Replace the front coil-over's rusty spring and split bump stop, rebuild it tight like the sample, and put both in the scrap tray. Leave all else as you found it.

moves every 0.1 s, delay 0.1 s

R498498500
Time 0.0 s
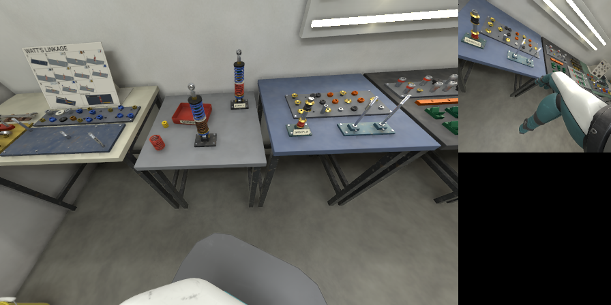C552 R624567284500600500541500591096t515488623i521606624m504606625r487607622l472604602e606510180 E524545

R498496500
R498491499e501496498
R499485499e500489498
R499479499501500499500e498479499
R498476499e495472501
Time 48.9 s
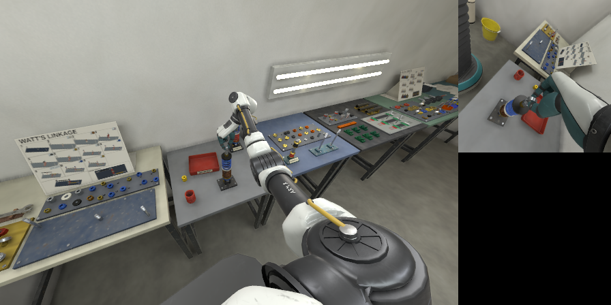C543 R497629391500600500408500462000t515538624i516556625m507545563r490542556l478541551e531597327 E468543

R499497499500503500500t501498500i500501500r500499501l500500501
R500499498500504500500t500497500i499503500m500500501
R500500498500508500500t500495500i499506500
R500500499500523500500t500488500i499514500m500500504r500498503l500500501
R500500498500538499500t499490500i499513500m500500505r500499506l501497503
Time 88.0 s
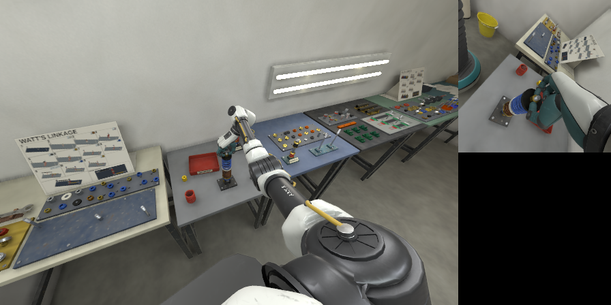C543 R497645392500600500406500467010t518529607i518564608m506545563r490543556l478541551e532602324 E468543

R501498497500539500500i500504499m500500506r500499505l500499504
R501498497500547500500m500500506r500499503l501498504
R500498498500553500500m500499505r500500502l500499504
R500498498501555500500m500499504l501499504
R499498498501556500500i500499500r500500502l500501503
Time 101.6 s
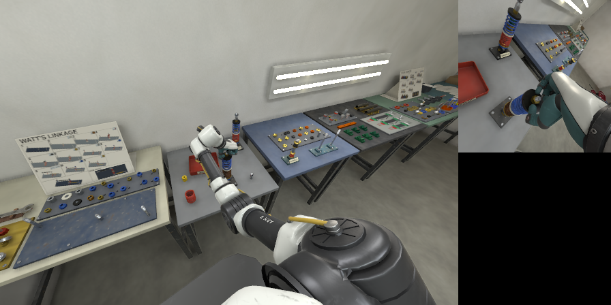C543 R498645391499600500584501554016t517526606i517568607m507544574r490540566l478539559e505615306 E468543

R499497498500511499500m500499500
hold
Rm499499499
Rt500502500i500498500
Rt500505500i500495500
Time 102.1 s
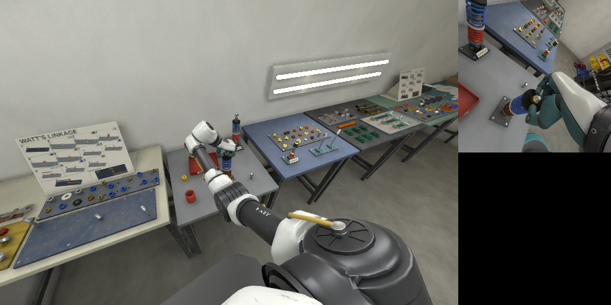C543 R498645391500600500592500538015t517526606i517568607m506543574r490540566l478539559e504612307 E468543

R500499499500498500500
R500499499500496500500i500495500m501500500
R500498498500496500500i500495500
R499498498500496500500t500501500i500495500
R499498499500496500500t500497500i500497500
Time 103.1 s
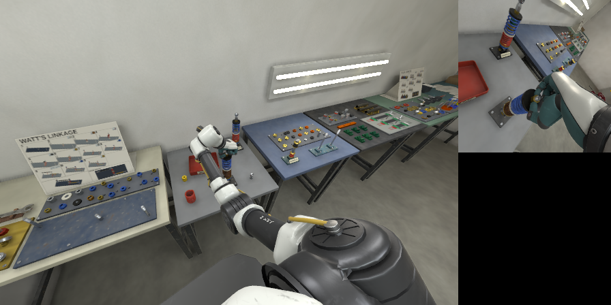C543 R498645391500600499557501582005t517532605i518561607m507543571r490540563l479540557e514624299 E468543

R500498500500445500500m500500497l500500498
R500498500501445500500m500500497r500500497l500500498
R500499500501445500500m500500497r500500497l500500498
R499499500500444500500
R499499500500444500500m500500497r500501497l500501498
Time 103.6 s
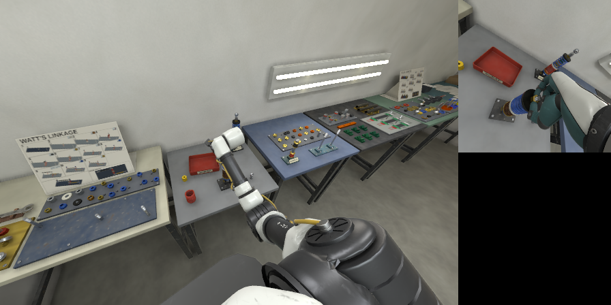C543 R498645392501600500465500594005t517532606i518560608m507543567r491540559l479540554e535626302 E468543

R499499500500445500500
R499499500500445501500
R499499500499445501500m500501498r499501499l500501498
R498499500499445500500
R498499500499450500500
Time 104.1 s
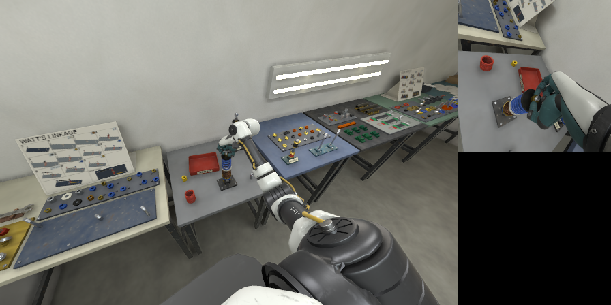C543 R497645392500600500403500526005t518532606i518560608m507544563r490541557l478541552e540613316 E468543

R498499500499456500500m500501500r500502499
R499499500499462500500
R499499499500473500500
R499499499500487500500
hold
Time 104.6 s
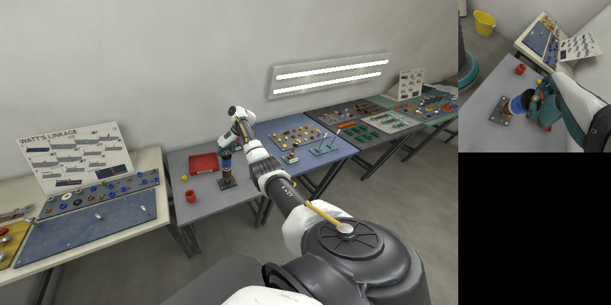C543 R497645392500600501407500463005t519532606i518560608m507545563r490543556l478542551e530599326 E468543

hold
R500498499500500500500
hold
hold
hold
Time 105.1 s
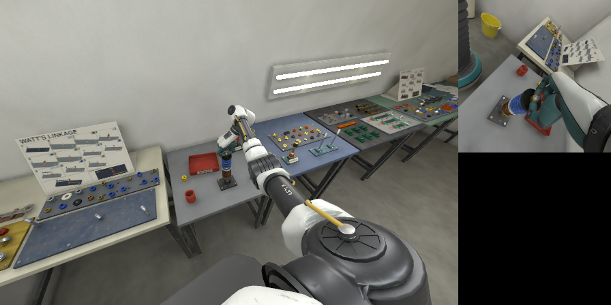C543 R497645392499600502408499461005t519532606i518560608m507545563r490543556l478542551e530599326 E468543

hold
R499499499499502499500t499505498i501494498
R499499499499504499500t501500500i500499500
R499499499499505499500t500498500i500502500
R500499499499507499500t500495501i499504500
R500499499499519499500t499492501i499508499m500499503r500499502l500499501
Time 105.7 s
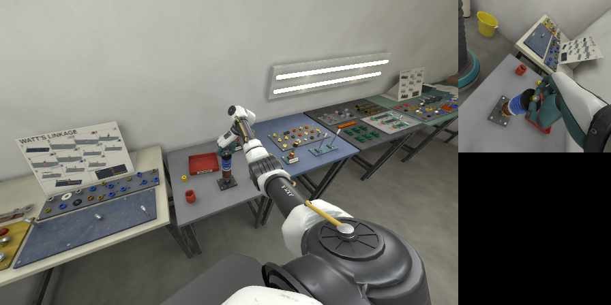C543 R497645392499600501406500467008t519530606i518562608m507545563r490543556l478542551e531601325 E468543

R501499498499532499500t498492501m500499507r500497503l500498505
R502499497499542500500t498497500m500498508r500499505l500499504
R502498497500548500500i500501500m500499507r500499503l501498504
R501498497500553500500m499500505r500500502l501499504
R500498497500555500500t500501499r500501504l501499504
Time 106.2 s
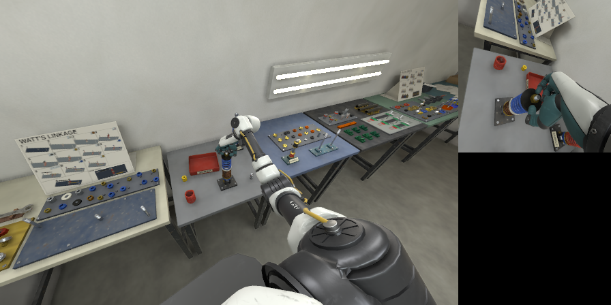C543 R498645392501600500407501537016t517524607i517569608m507543572r490541561l479539556e543617312 E468543

R499498498500556500500r500500504
R499498498500557500500m500500501
R499498498500556500500l500500501
R500499498500556499500r500499501
R500499498500556499500r500499501
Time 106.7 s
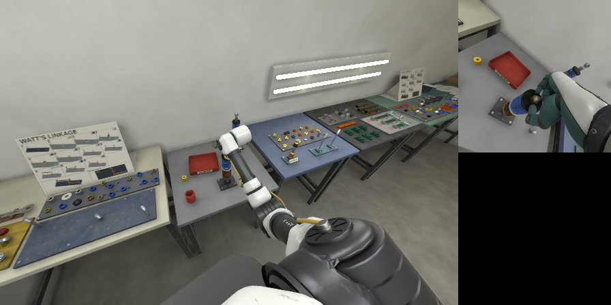C543 R498645391499600499478500597016t517525606i517569608m506543574r490541565l479539559e531627299 E468543

R499499497500556499500r500499501
R498498497500556499500
R498499497499556498500
R498498498499556499500
R498498498499556499500
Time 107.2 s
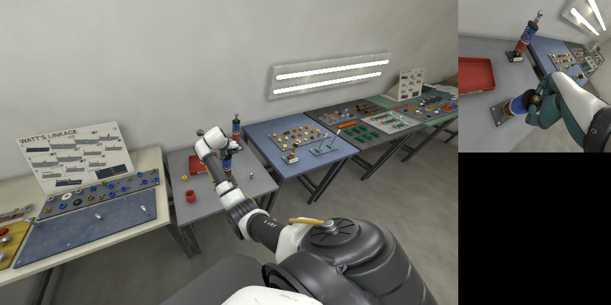C543 R498645391499600500567501574016t517525606i517569608m506543574r490540566l479539559e510621301 E468543

R499497498499548499500
R499497498499528499500
hold
R499498497
hold
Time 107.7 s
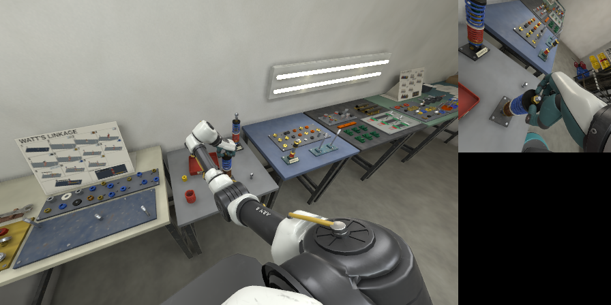C543 R498645391499600500592501538016t517525606i517569608m506544575r490540566l479539559e504612307 E468543

R499498498500500499500t500503500i500497500
R499498499500499499500t500505500i500495500
R499498499500497500500
R500499499500496500500i500495500
R500499499500496500500i501495500
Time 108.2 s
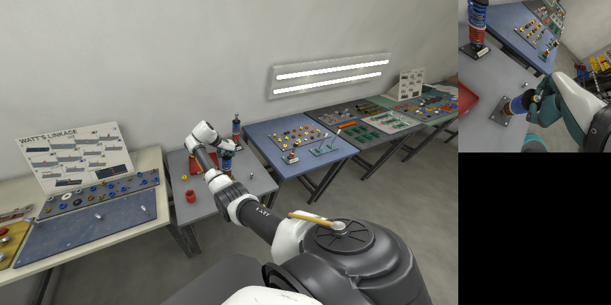C543 R498645391500600500591500541009t517530606i518564608m506543574r490540566l479539559e504613307 E468543

R500499499500496500500t501501500i501495500
R499498498500495500500t500502500i500500499
R499498499500480500500t500503500i500501499
R499498499500461500500t500500499i500498499
R501498499500449500500t500503498i501493497m500500498r500501499l500500499
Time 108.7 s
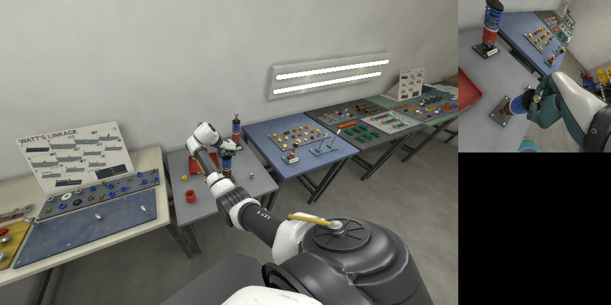C543 R498645391500600499576500565007t517532606i518563608m506543574r490540566l479539559e508619303 E468543

R501498500500445500500t501507496i502489495m500500497r500500497l501500497
R500498500500444500500t501510496i502488494
R500497500501445500500i502489495m500500497r500500497
R500497500501445501500m500500497r500500497l501501497
R499497500501444501500m500500497
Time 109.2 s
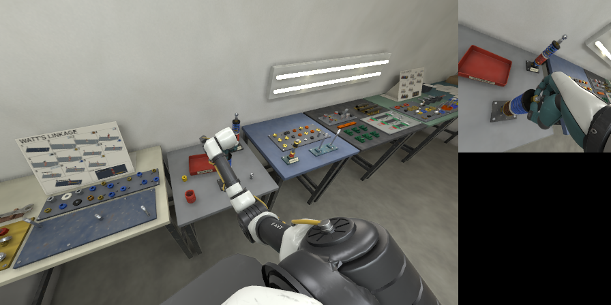C543 R498645391500600500491500600005t516532606i518560608m506543570r490540562l479539556e527627299 E468543

R499497500500445500500i502490495m500500497r500500497
R499497500500444500500t503510495m500500497r500500497l500500498
R499497500500445500500
R499497500500445501500m500500497r499501498l500500498
R498497500499445501500
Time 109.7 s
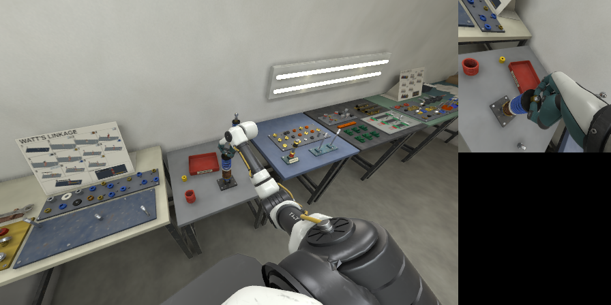C543 R497645392501600500414501550005t517532606i518560608m506543565r491540558l479540553e543620309 E468543

R498497500499445501500
R498496499500450501500m500501499r500501499l500501499
R499496499500456500500
R499496499500462500500
R499496499499474500500m500501499r500501499l500501499
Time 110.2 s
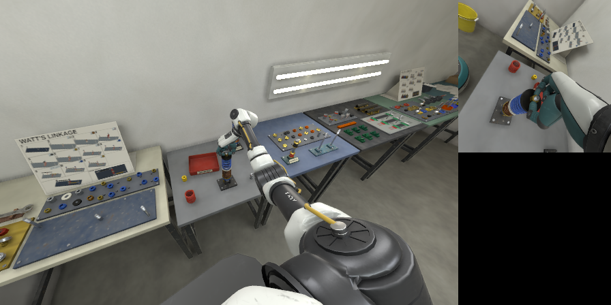C543 R497644392500600501404500471005t519532606i518560608m506544563r490541557l479541552e532602324 E468543

hold
hold
R500496498500500499500
hold
hold
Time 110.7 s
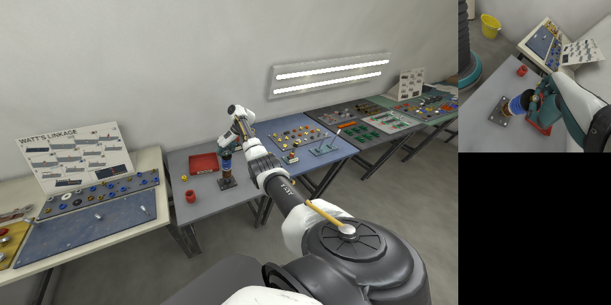C543 R497644392499600501408500461006t519532606i518560608m506545563r490542556l478542551e529599326 E468543

hold
R500497499500502500500t500506497i501494497
R500498499500503500500t500501500i500499500
R500499499499504499500t500498500i500502500
R500499499499507499500t500495501i500504500
R500500499499519499500t499492501i499508499m500499502r500499502l500499501
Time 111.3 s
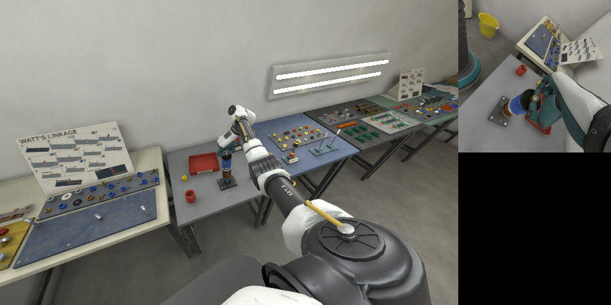C543 R497644392499600501407499464007t519532607i518561609m506545563r490542556l478542551e530600326 E468543

R501500498500532499500t499492501m500499506r500499504l500499504
R501499497500542500500t499497499l500499503
R501498497500548500500i500501500m500500506r500499507l501499505
R501498497500553500500t499502499m500500506r500499505l500500503
R500498497500556500500r500499504l500500503
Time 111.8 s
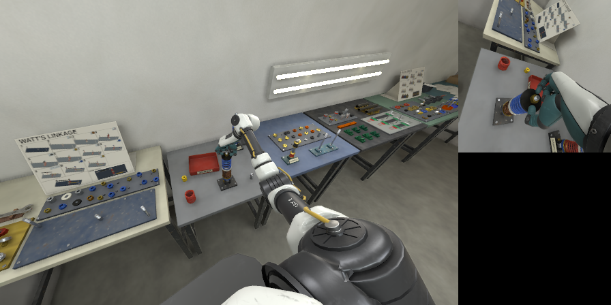C543 R498645392501600500404501528017t518524607i517569608m506544569r490540562l478540555e543617312 E468543

R499498498500556500500m500500504r500500502l500500502
R499498498500556500500r500500502l501499503
R499498498500556500500l500500501
R500498498501556499500l500500501
R500499498500556499500l500500501
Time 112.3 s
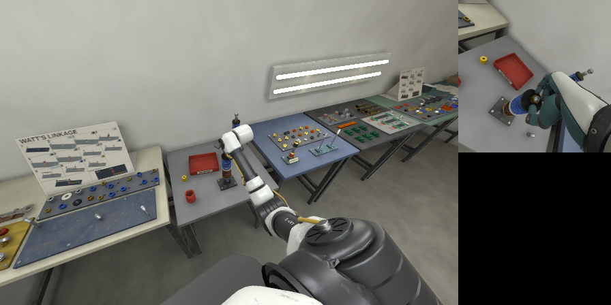C543 R498645391499600500468500595016t517525606i517569608m506544574r490540566l478540559e531627299 E468543

R499499497500557499500l501499501
R498499497499557499500
R498499497499556499500
R498498498499555499500
R498498498499556499500
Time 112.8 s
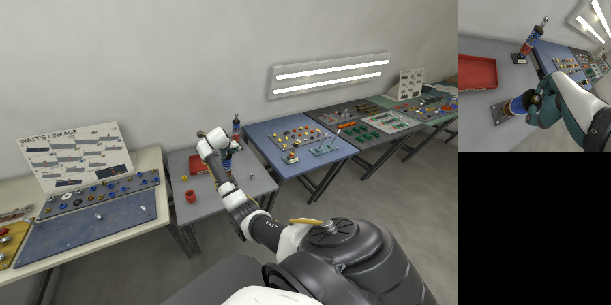C543 R498645391499600500560501580016t517525606i517569608m506544574r490540566l479539560e510621301 E468543

R499497498500548498500
R499497498500529498500
hold
hold
Rm500499500
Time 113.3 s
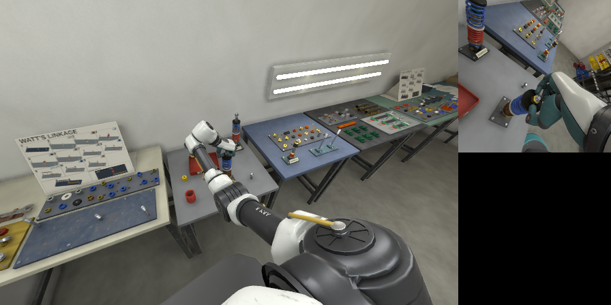C543 R498645391501600500593499538016t517525606i517569608m506544575r490540566l479539560e504612307 E468543

Rt501503500i500496500
R499498498500499501500t500505500i500495500
R499498498500497501500i500495500
R500499498500496500500t500503500i500495500
R500499499500496500500i501495500
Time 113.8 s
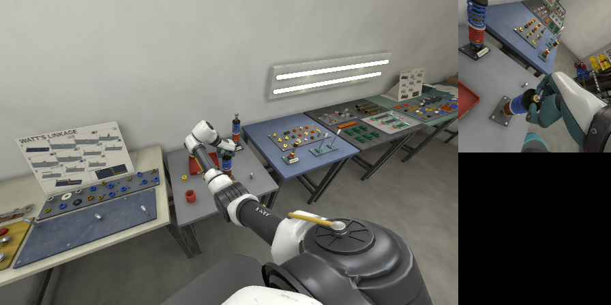C543 R498645390500600500591500540009t517530606i518564608m506543574r490540566l479539560e504613307 E468543

R500499499500497500500t500501500i500500499
R500498499500495500500t500502500
R500498499500480500500t500503500
R500498499500461500500t500500499i500499500
R501498499500449500500t501503498i501495499m500500498r500500499l500500499
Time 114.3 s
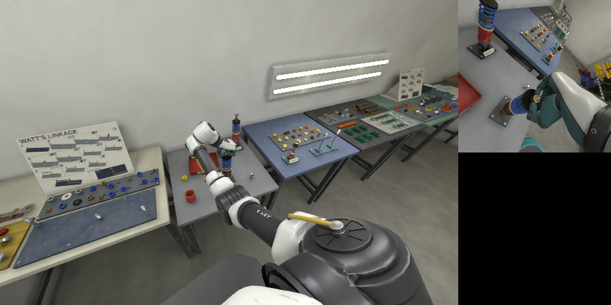C543 R498645391500600499582501558007t517532607i518564607m506543574r490540566l479539560e508619303 E468543

R501498500500445500500t501506497i502491497m500500497r500500497l500500497
R501498500500445500500t501510495i502489495
R500497500501445500500m500500497r500500497l501500497
R500497500501444500500t500511495i501490495m500500497r500500497l501501497
R500497500500444501500m500500497
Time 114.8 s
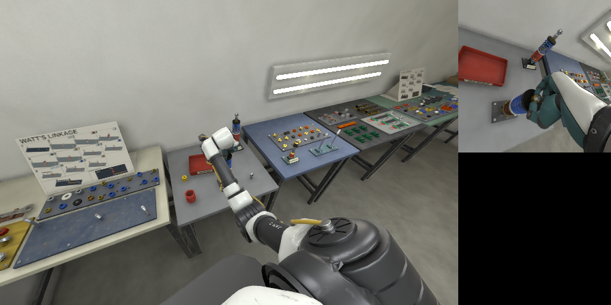C543 R498645391501600500501500600006t518532606i518562607m506543571r491540563l479539556e526627298 E468543

R500497500500444501500t501511495m500500497r500500497l500500498
R499496501500444501500m500500497r500500497l500500498
R499496500500444501500
R499496500500445501500m500500497r499501497l500501498
R499496500500445501500
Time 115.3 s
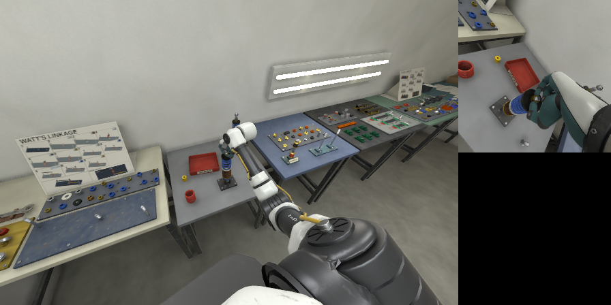C543 R498645391501600500425501566005t518532606i518562608m506543566r491540559l479540553e542622307 E468543

R498496500500445501500
R498495500499450501500m500501498r500501499l500501499
R498495500499456500500
R498495500500462500500
R499495499500475500500m500501499r500502499
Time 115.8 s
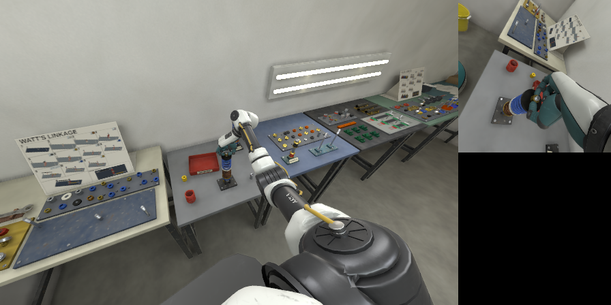C543 R497644392500600500403501477006t519532606i518561608m506544563r490541557l478541551e532602324 E468543

R499495498499489500500
R500495498499497500500
hold
hold
R499496499500502499500t500506497i501494497
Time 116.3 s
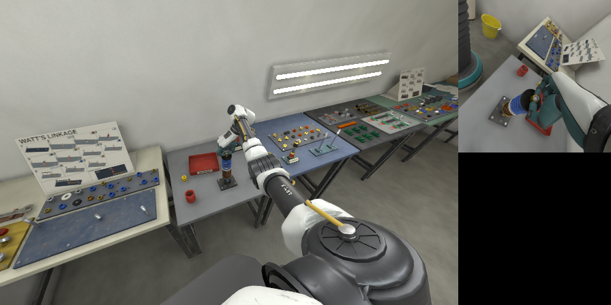C543 R497644391500600500408500461006t518532606i518561608m506545562r490543556l478541551e529599326 E468543

R499497499500504499500t500501500i500499500
R499498499500504500500t500498500i500502500
R500499499499507500500t500496500i499504500
R500500499499519500500t499493500i499507500m500499502r500499502l500499501
R501499498499532500500t499493500m500499507r500499504l500499503
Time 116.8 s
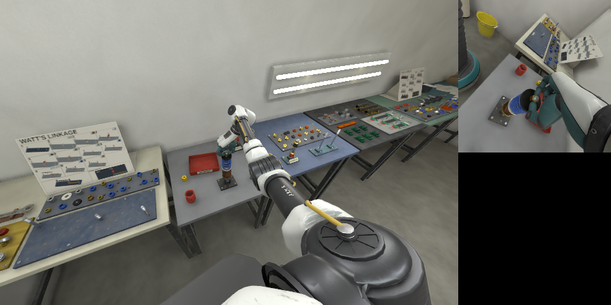C543 R497644392500600501406500467009t518530607i518563608m506545562r490543556l478541551e531600325 E468543

R501498497500541500500t499497500m500499509r500499503
R501498497500548500500m500499507r500499506l501499505
R501499497500553500500m500500505r500500504l500499503
R500498497500555500500m500500503r500500504l500500503
R499498498500556500500r500500502l500500502
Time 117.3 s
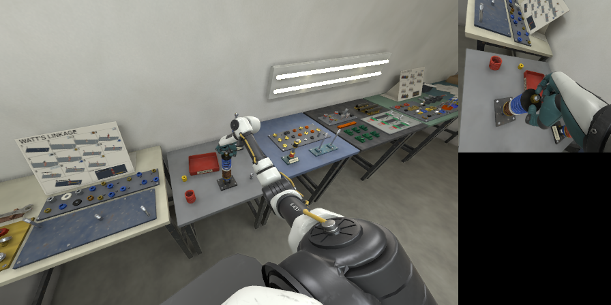C543 R498645392500600500411500545016t517525607i517569608m506543572r490541563l478540556e543620309 E468543

R499498498500556500500r500500502
R500498498500556500500m500500501
R500498498500556499500r500499501l500500501
R499499497500556499500r500499501
R499499497500556499500
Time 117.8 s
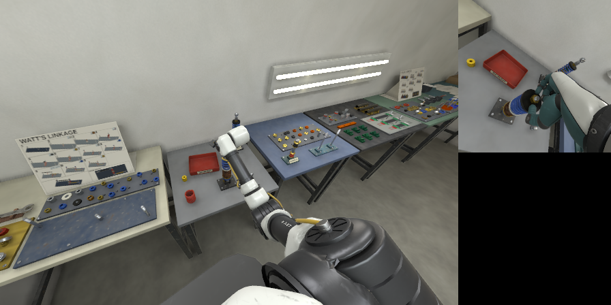C543 R498644391499600500487500599016t517525607i517569608m506543574r490541565l478540558e526628298 E468543

R499499498499556499500
R498499498499556499500l501499501
R498498498499556498500
R498498497499557498500
R498497497500549499500
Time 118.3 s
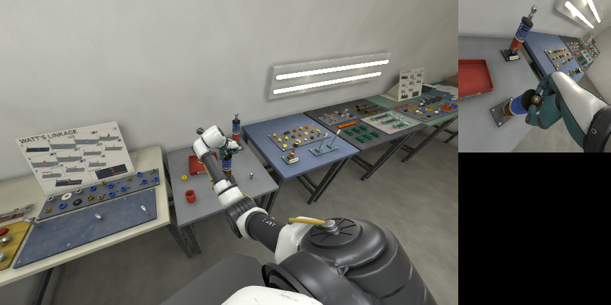C543 R498645391499600500574501568016t517525607i517569608m506543574r490540566l479539560e507618304 E468543

R499497498500528499500
hold
R500498498500501500500
hold
R499498498500500500500
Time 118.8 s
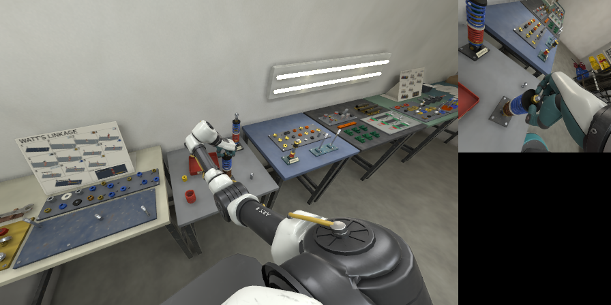C543 R498644390500600500592500538016t517525607i517569608m506543574r490540566l479539560e504612307 E468543

Rt500504500i500496500
R499498499500499500500t500505500i500495500
R500499499500497500500i500495500
R500499499500496500500i501495500
R500498498500496500500i501495500
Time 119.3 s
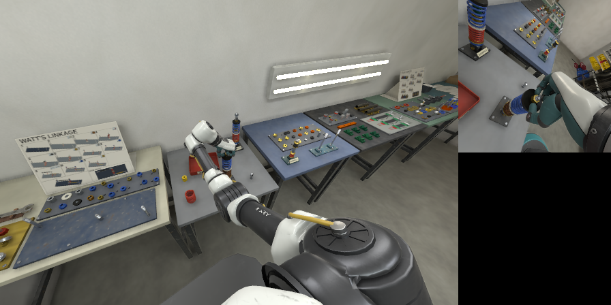C543 R498645391500600500591500540009t517530607i518564608m506543574r490540566l479539560e504613307 E468543

R500498498500497500500t500501500i501495500
R500498498500495500500t500503500i500500499
R499498499500480500500t500501500i500498499
R499498499500461500500t501503498i501495497m500500499l500500499
R501498499500449500500t501506496i502490495m500500497r500500497l500500498
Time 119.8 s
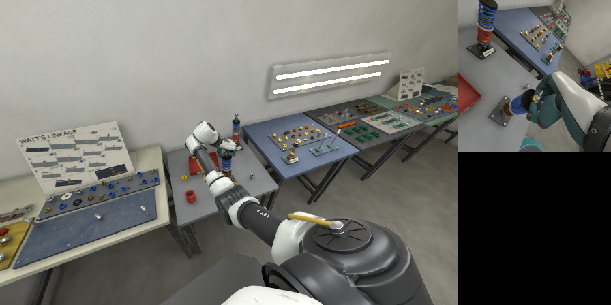C543 R498645391500600499581500558007t517531607i518563608m506543574r490540566l479539560e508619303 E468543

R501498499500445500500t501509495i502488494l501500497
R500497500500445500500m500500497
R500497500501445501500t501510496i502489495m500500497r500500497l501501497
R500496500501445501500m500500497
R499496499501445500500i502489495m500500497r500500497l500500498
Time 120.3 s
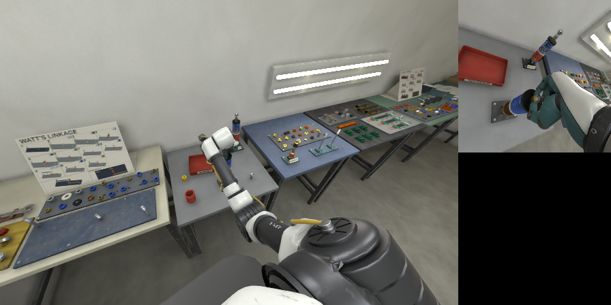C543 R498645391500600499510501599004t517532606i518560607m506543570r490540562l479539556e522627298 E468543

R499496500500444500500t501510495m500500497r500500497l500500498
R499496500500444501500m500500497l500500498
R499496500500445501500m500500497r500501497l500501498
R499496500500444501500
R499495500499444500500m500501498r499501498l500501498
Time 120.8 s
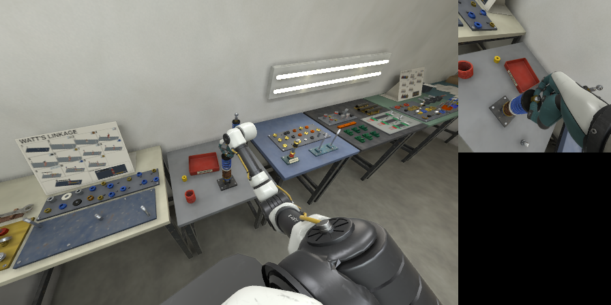C543 R497645391501600500419501558004t517533606i518560608m506544565r491541558l479540553e543620309 E468543

R499495500499445500500
R499495500500450501500
R499495500500457501500m500501499r500502499l500501499
R499495499500462500500
R499494499499474500500
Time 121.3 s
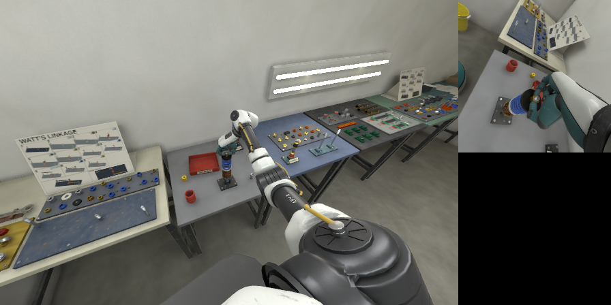C543 R497644392500600501403500477005t518533606i518560608m506545563r490542556l478541551e532602324 E468543

hold
hold
hold
R500495499500502500500t500506497i501494497
R500496499500503499500t500501500i500499500
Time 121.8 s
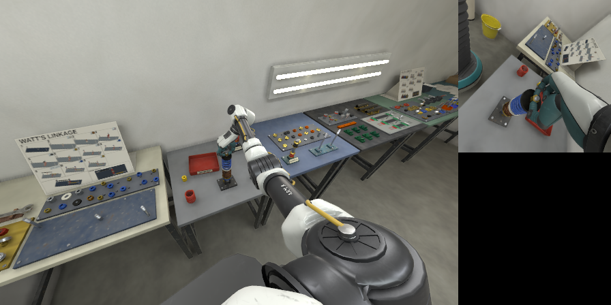C543 R497644391499600500407500462005t518533606i518560608m506545563r490543556l478542551e530599326 E468543

R500497499500504499500t500498500i500502500
R500498499500507499500t500496500i500504500
R500500499499519500500t499492500i499508499m500499502r500499502l500499501
R501499499499532500500t499491501i499508499m500499505r500499504l500499503
R502499498500541500500t499496499i499505499m500500506l501498506
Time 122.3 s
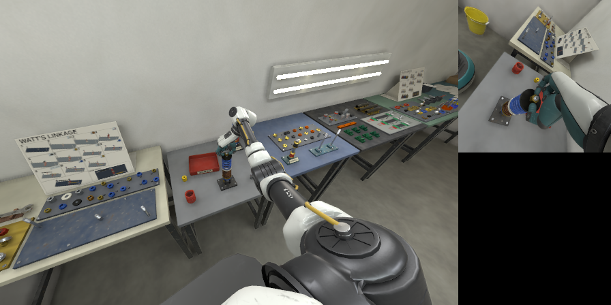C543 R497645392500600500401500487016t518525607i518568608m506544565r490542557l478541552e536606321 E468543

R501498497500548500500m500500506r500499506
R500498497500553500500t500502499m500500506l500499503
R500497497500556500500i500499500m500499505r500500503l500500502
R499498498500556500500r500500502l500500502
R499499498500556500500r500500502
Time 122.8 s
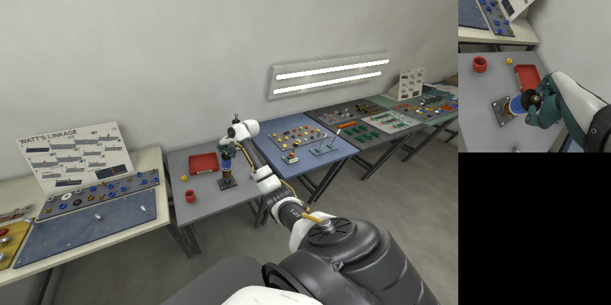C543 R498644392500600500428500569016t517525606i517569607m506544573r490541563l478539557e541623306 E468543

R499499498500556500500m500500501l500500502
R500498498500556499500
R500499498500557499500r500499501
R499499498500557499500
R499498497500556499500l501500500
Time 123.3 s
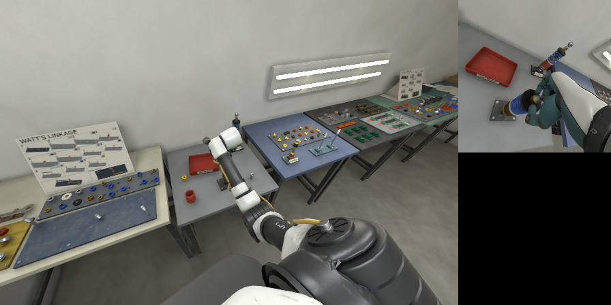C543 R498644391499600500516500599016t517525606i517568607m506544574r490540566l478539559e522627298 E468543

R498498497499556499500
R498498497499556499500
R498498498499556499500
R498497498499548498500
R499497498500528499500
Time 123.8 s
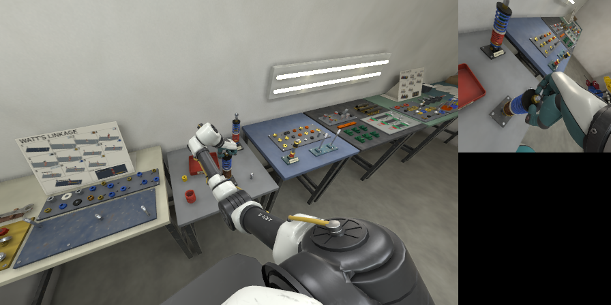C543 R498644391500600500589500546016t517525606i517568607m506544574r490540566l479539559e505614306 E468543

R500498498500510499500
hold
R500497498
Rt500503500i500497500
R499498499500498500500t500505500i500495500
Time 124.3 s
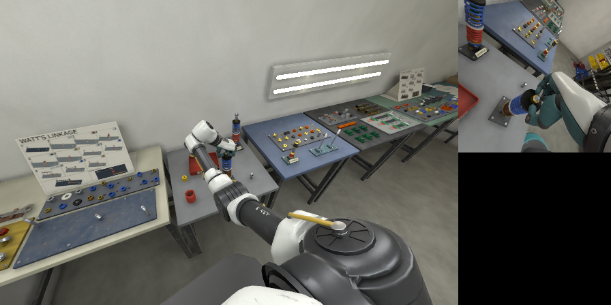C543 R498644390500600500593500538015t517525606i517568607m506544574r490540566l479539559e504612308 E468543

R499498499500497501500
R499498499500496501500i501495500
R500498498500496500500t500502500i501495500
R500499498500496500500i500499500
R500499498500495500500t500502500i500501500
